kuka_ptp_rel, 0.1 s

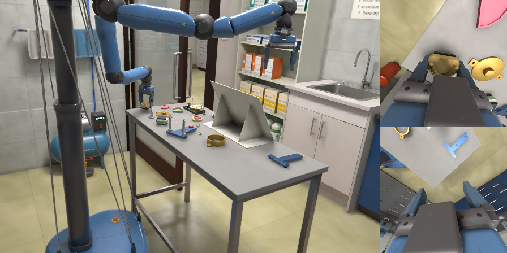R joints 20 75 37 0 -112 -90, 707 -447 452, 0 0 -100, 94 -35 0, 94. L joints 46 3 90 0 -93 0, 342 489 46, 0 0 -100, 72 -69 0, 68. Torso joints 845. Base. Camera -28 -1563 648, 30 89 -34, 95 -30 4

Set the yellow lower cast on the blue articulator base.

R: PTP_REL {A1 -0.01, A2 0.03, A3 -0.07, A4 0.00, A5 0.04, A6 0.01}
L: PTP_REL {A1 -0.86, A2 -0.38, A3 4.53, A4 0.00, A5 -4.10, A6 -2.01}
L: GRIP(58.4)
